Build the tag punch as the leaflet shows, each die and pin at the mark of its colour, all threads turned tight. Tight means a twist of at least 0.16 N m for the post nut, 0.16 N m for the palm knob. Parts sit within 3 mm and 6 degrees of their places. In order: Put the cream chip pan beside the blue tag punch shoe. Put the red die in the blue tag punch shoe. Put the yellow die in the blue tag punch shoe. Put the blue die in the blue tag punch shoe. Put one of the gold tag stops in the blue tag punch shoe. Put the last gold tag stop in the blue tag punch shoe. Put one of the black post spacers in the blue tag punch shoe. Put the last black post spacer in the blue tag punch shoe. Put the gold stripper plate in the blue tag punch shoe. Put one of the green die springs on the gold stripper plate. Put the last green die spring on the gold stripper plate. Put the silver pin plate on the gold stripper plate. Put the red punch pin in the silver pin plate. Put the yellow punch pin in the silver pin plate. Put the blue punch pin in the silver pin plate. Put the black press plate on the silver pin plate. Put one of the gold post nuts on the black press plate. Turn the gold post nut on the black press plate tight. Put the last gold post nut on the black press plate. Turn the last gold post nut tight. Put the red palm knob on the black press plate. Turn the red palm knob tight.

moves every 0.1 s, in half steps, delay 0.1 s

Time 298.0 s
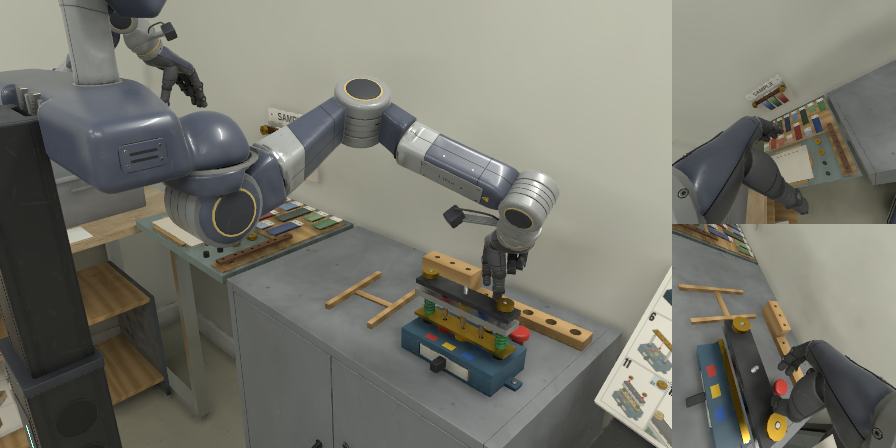C524 R566626458500600500513500599038t512522624i524576626m506576625r490540566l478539559e507549471 L413564560500600499445499416096t515512623i521394624m504394625r487393622l472396602e338560554

R495498448e520498478
R519500451t502498500e530508471
R534500462e532512467
R525500478
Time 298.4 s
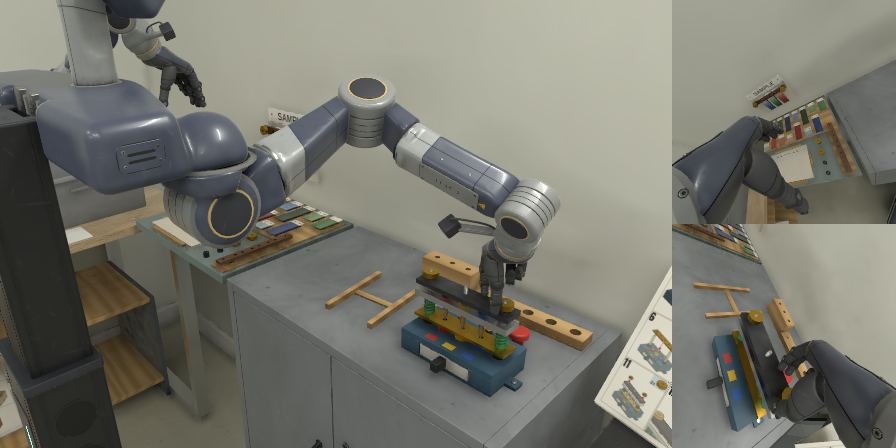C524 R564625448500600500513500599042t514519625i524576626m506576625r490540566l478539559e511549467 L412563560500600499445500416096t515512623i521394624m504394625r487393622l472396602e338560554

hold
Ri500499500
hold
hold
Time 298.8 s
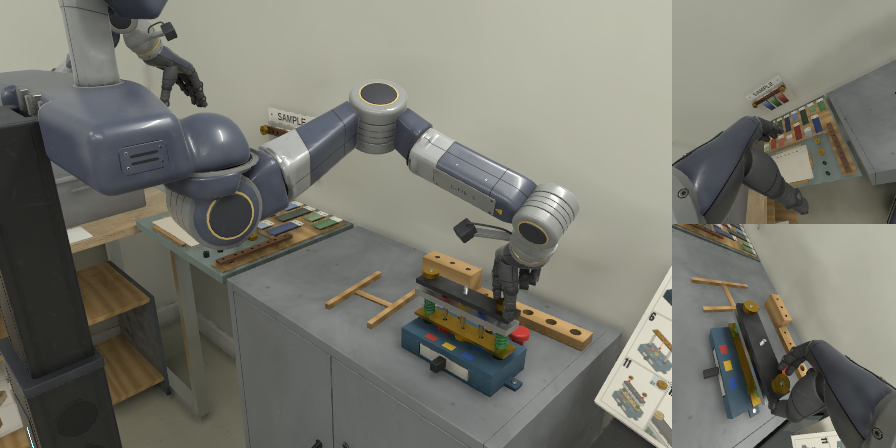C524 R568625446500600500513500599043t515518625i524576626m506576625r490540566l478539559e514550464 L412563560500600499445500416096t515512623i521394624m504394625r487393622l472396602e338560554

hold
hold
hold
R499496498t500501500i500498500
